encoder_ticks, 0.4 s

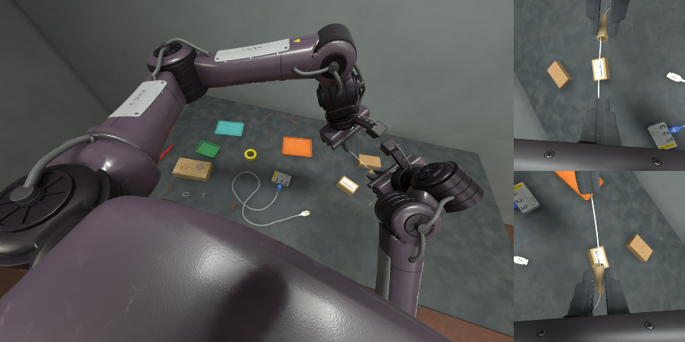R joints 6 7 -21 129 43 -98 95, 494 -137 1122, 55 19 -81, 79 -44 43, 12. L joints 85 25 -78 96 -72 -9 35, 530 -42 1148, 25 -41 -88, -79 44 -42, 0. Torso joints 870. Base. Camera 116 31 1566, 45 24 -86, 47 -88 0
2115,2122,1805,3515,2540,929,3132,12,3016,2333,1157,3135,1230,1949,2448,0,870,0,0,2048

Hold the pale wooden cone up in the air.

2085,2111,1855,3541,2544,917,3079,0,3061,2425,1153,3130,1225,2032,2382,0,870,0,0,2048
